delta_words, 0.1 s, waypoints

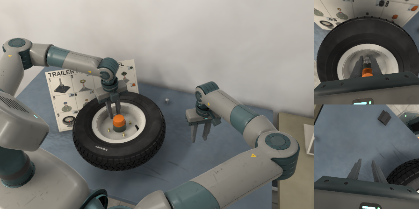R 181 929 702, 0 100 -1, -98 0 -22, 39. L -186 925 830, -1 100 0, 87 0 50, 25. Base. Camera 1086, 0 72 69, 100 -1 0

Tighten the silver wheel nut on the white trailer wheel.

R right 0 cw 1 L left 4 near 5 ccw 49 B500500500
